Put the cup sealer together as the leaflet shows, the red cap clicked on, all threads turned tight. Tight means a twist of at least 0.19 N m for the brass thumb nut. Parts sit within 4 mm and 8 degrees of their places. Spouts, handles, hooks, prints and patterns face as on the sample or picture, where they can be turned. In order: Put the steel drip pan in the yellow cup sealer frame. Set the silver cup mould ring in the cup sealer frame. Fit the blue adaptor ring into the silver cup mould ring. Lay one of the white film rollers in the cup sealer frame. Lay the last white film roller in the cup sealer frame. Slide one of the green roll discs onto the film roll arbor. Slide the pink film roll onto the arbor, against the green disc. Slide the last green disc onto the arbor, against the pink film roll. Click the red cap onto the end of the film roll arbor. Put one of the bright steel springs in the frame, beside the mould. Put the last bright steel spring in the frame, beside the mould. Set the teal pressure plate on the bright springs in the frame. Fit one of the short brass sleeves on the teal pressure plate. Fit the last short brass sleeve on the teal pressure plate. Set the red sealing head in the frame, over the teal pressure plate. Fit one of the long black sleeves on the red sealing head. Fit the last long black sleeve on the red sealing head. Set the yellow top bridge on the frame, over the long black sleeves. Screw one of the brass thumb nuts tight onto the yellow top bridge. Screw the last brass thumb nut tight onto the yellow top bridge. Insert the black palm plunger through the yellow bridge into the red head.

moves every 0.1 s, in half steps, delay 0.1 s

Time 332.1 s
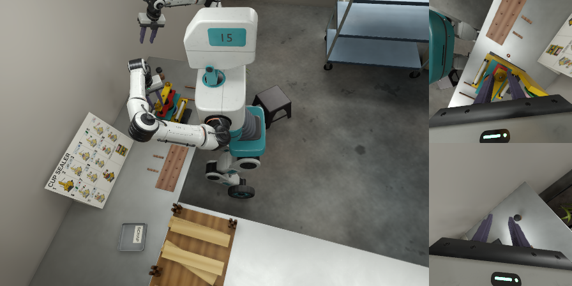C562 R381725531450586503578544545046e478691562 L406739429501600500418500442037e425666356

L500500500501392501500e531466510
L500500500500392500500
L500500500500392500500
L500500500499392501500
L500500500499392501500e539466524
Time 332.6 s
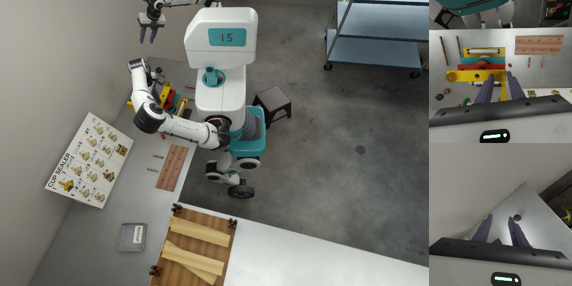C562 R381725531450586503578544545046e478691562 L406739429500600500508500400037e433658360

L500500500500392500500
L500498500500392500500e526480517
L499498499500392500500e515490511
L500500500500400500500e510494508
L500500500500416500500e503496503
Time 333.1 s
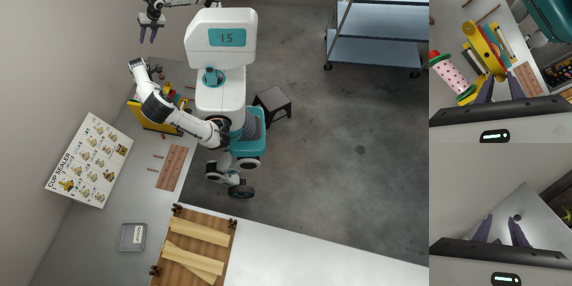C562 R381725531450586503578544545046e478691562 L406739428500600500584500446037e439653364

L500500500500442500500e497502500
L500500500500474500500
L500500500
hold
L500500500500502500463
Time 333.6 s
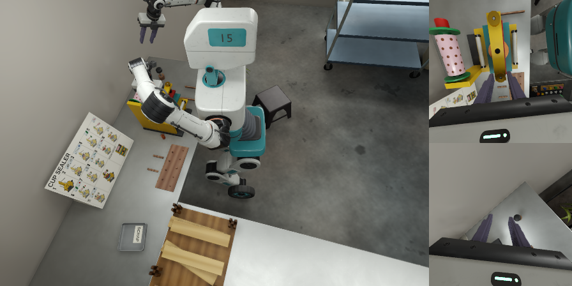C562 R381725531450586503578544545046e478691562 L406739429500600500598500478037e440653364

hold
L500500500500500500500
hold
hold
hold
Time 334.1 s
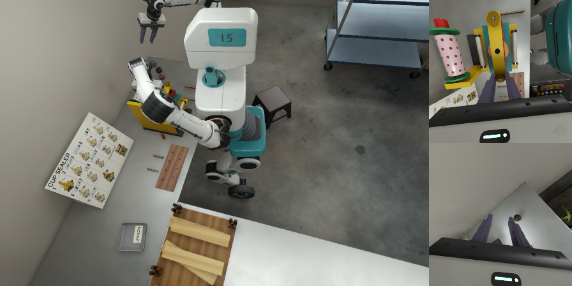C562 R381725531450586503578544545046e478691562 L406739429500600500597500478026e439653364

L500500500500516500500
L500500500500542500500
L500500500500570500500
L500500500500590500500
L500500500500600500500
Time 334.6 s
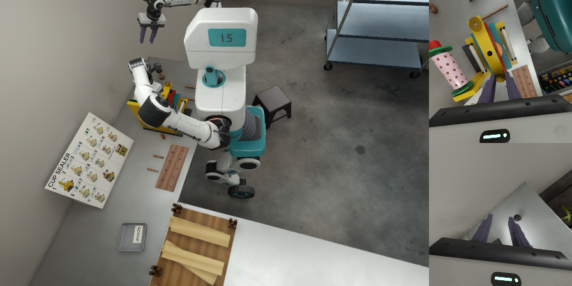C562 R381725531450586503578544545046e478691562 L406739429500600500576500435026e434657360

L500500500500604500500
L499500501500604500500
L499500501500604500500
L499500501500606500500e474528489
L499500501500606500500
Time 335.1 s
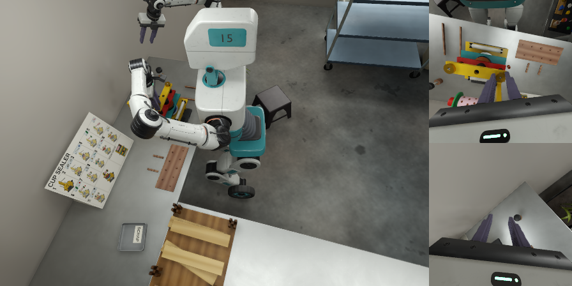C562 R381725530450586503578544545046e478691562 L406739428500600500486500401026e426665356

L499500501500604500500
L498500504500604500500
L498500504500604500500e480528499
L498500504500604500500
L498500504500604500500
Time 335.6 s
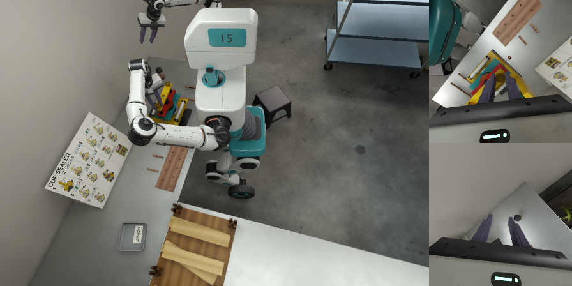C562 R381725530450586503578544545046e478691562 L406739428500600500414500449026e420672355

L500500506500604500500
L500500506500606500500e483524502
L501500504501606499500
L501500504501604499500
L501500504501604499500
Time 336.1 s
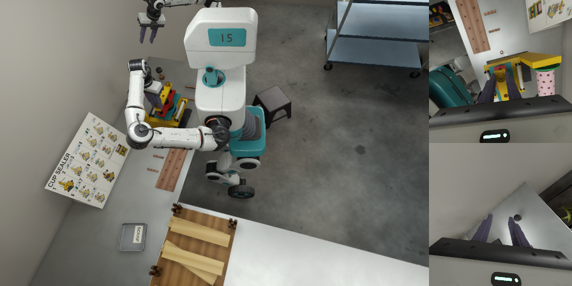C562 R381725531450586503578544545046e478691562 L406739428500600499415500553026e414682355

L501500504501606499500e487524504
L501500504501606499500
L501500504501604499500
L503500503501604499500e494512503
L503500503500606500500e501498501
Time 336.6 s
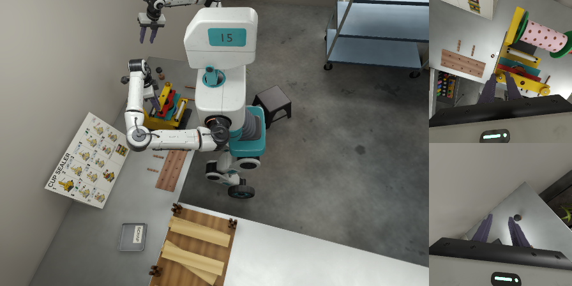C562 R381725531450586503578544545046e478691562 L405739428500600500488500599026e411688355

L503500503500606500500e500502503
L503500503500606500500e501498501
L503500503500604500500e499500501
L501500501500596500500
L501500501500582500500
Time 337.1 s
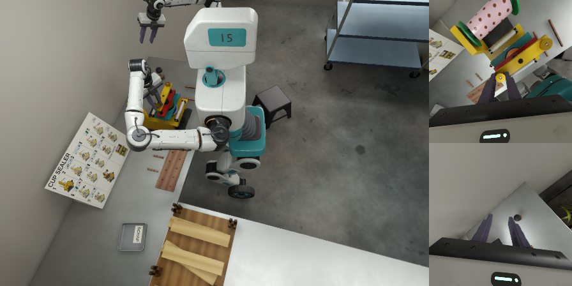C562 R381725531450586503578544545046e478691562 L406739428500600500581500558026e411689356

L501500501500556500500
L501500501500526500500
hold
hold
L501500501500500500511
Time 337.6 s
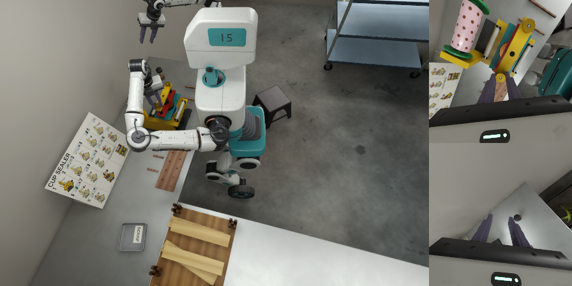C562 R381725531450586503578544545046e478691562 L406739428500600500594500535026e410691356

hold
hold
hold
hold
hold
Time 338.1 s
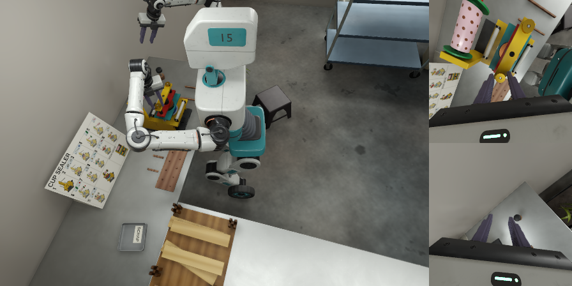C562 R381725531450586503578544545046e478691562 L406739429500600500594500535037e410691356

L499500499500494500500
L499500499500470500500
L500500500500440500500e509482495
L500500500500416500500
L500500500500400500500
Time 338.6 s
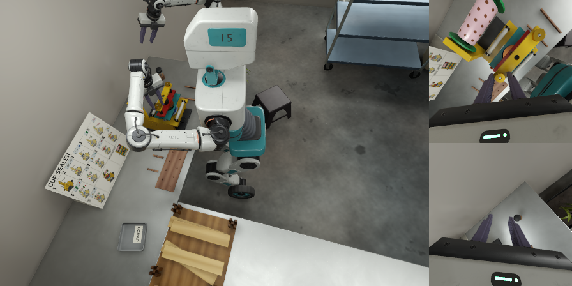C562 R381725531450586503578544545046e478691562 L406739429500600500572500569037e411688356

L500500500500392500500e513472496
L500500500500390500500
L501500499501392499500
L500500500501392499500e516472496
L500500500500392500500
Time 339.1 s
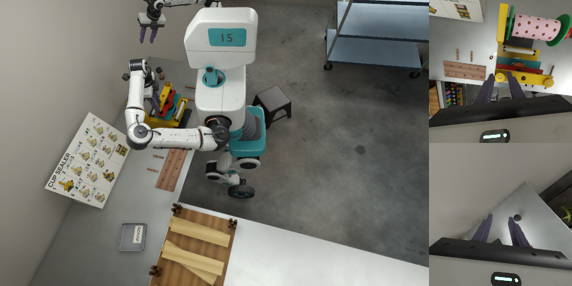C562 R381725531450586503578544545046e478691562 L406739429500600500478500598037e415681355

L500500500500392500500
L500500500500392500500e518470499
L500500500500390500500
L500500500500390500500
L500500500500392500500e522470504
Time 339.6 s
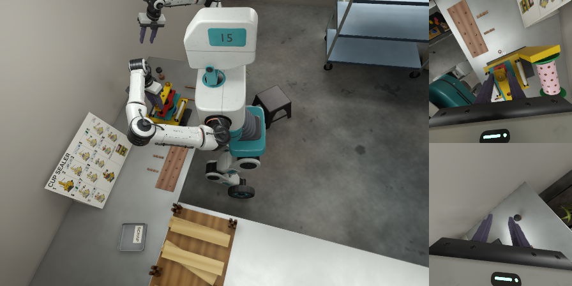C562 R381725531450586503578544545046e478691562 L406739429500600500408500540037e419674355

L500500500500392500500
L500498500500392500500
L500500500500392500500e528466507
L500500500500392500500
L500500500500392500500
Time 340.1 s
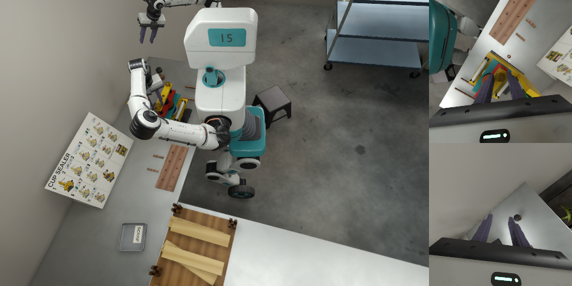C562 R381725531450586503578544545046e478691562 L406739429500600500419500442037e425666357

L500500500500392500500e531466513
L500500500500392500500
L500500500500392500500
L501500499500392500500
L500500500499392501500
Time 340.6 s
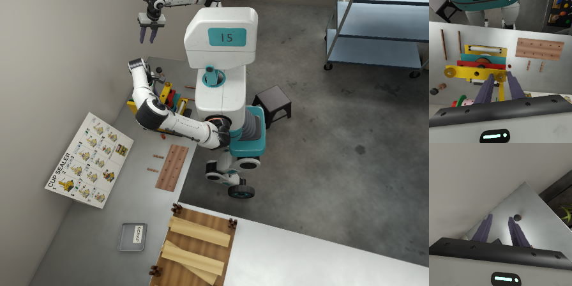C562 R381725531450586503578544545046e478691562 L406739429501600501518500402037e435655361

L500500500499392501500e526480520
L500500500500394500500e511492506
L499500499500408500500e500502500
L500500500500426500500e499502499
L500500500500458500500
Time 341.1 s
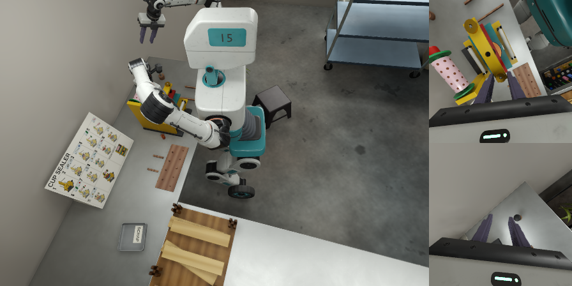C562 R381725531450586503578544545046e478691562 L406739429500600500588500453037e439653364

hold
hold
L500500500500500500463
hold
hold
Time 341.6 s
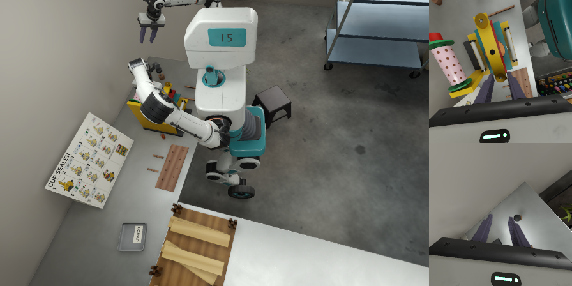C562 R381725531450586503578544545046e478691562 L406739429500600500591500459037e439653364

hold
hold
hold
hold
hold
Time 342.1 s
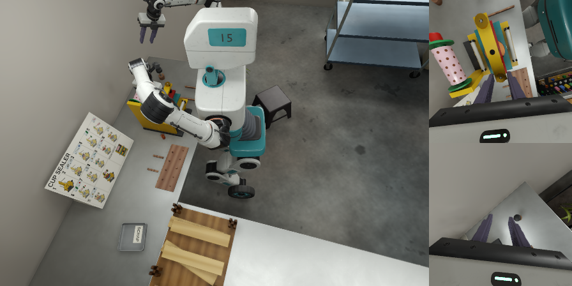C562 R381725531450586503578544545046e478691562 L406739428500600500591500459029e439653364

hold
hold
L500500500500506500500
L500500500500530500500
L500500500500558500500
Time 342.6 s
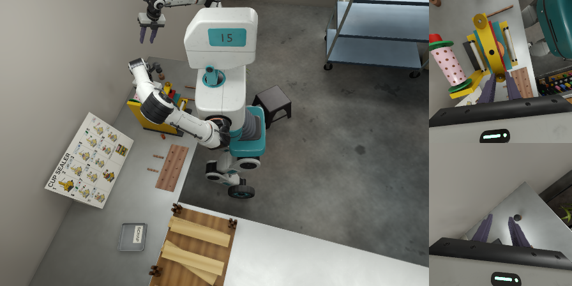C562 R381725531450586503578544545046e478691562 L406739428500600500587500450026e438654363

L500500500500584500500
L500500500500602500500
L500500503500608500500
L500500503501608499500
L500500503501608499500e471530486
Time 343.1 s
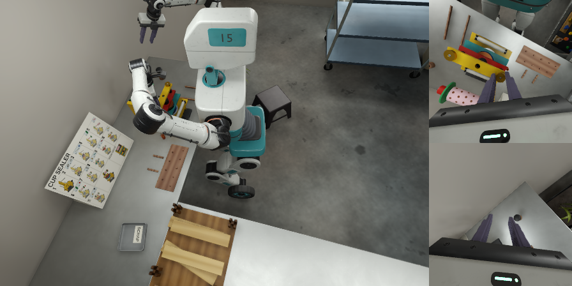C562 R381725530450586503578544545046e478691562 L406739428500600500512500401026e429662358

L500500503501608499500
L500500503500608500500
L500500503500608500500
L500500503500608500500
L500500503500608500500e480528496
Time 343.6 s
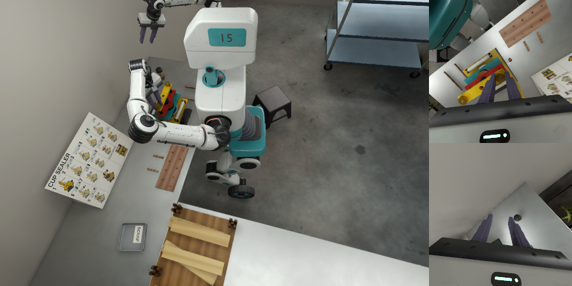C562 R381725530450586503578544545046e478691562 L406739428500600500428500431026e423669355

L500500503500610500500
L500500503500610500500
L501500504500608500500
L501500504500608500500e483526502
L501500504501608499500
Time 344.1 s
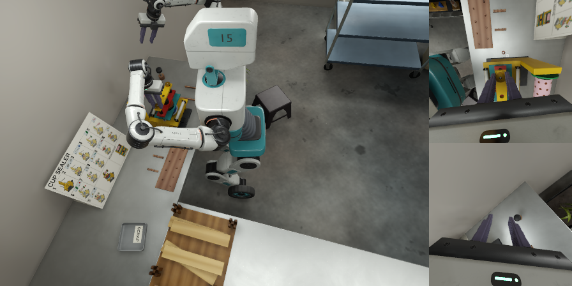C562 R381725530450586503578544545046e478691562 L406739428500600500407500536026e416679354

L501500504501610499500
L501500504500610500500e487524504
L501500504500608500500
L501500504500608500500
L503500503500610500500
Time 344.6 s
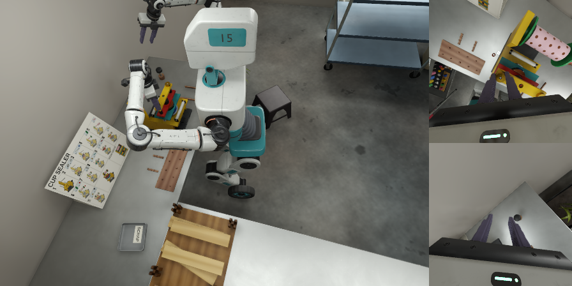C562 R381725531450586503578544545046e478691562 L406739428500600500483500599026e412687355

L503500503500610500500e496508504
L503500503500608500500e501496501
L501500501500608500500
L501500501500606500500
L501500501500594500500e493516507
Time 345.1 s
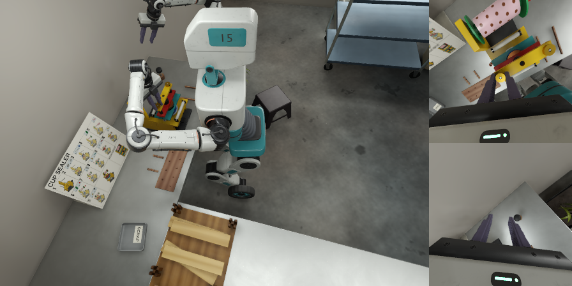C562 R381725531450586503578544545046e478691562 L406739428500600500576500565026e410691356

L501500501500574500500
L501500501500542500500
L501498501500514500500
hold
hold
